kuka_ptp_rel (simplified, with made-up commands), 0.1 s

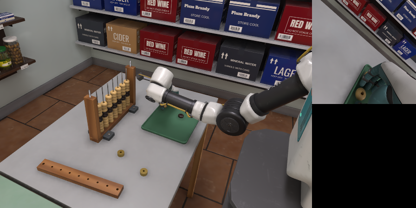R joints 32 8 62 -30 -86 80, 534 -403 19, 0 -1 -100, 12 -99 1, 32, tips 14 23 124, 21 70 126, 4 70 125, -13 70 121, -28 72 109. Torso joints 370. Base. Camera 166 441 650, 36 -74 -57, -88 -46 4

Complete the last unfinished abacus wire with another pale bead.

PTP_REL {A1 0.03, A2 0.01, A3 -0.07, A4 0.01, A5 0.03, A6 0.01}
GRIP(24.2)
SET_thumb({thumb_x 0.8, thumb_y 6.5, thumb_z 0.0})
SET_index({index_x 0.0, index_y -6.8, index_z 0.1})
SET_middle({middle_x 0.0, middle_y -4.9, middle_z 0.0})
SET_ring({ring_x 0.0, ring_y -4.8, ring_z 0.0})
SET_little({little_x -0.1, little_y -5.2, little_z 0.0})
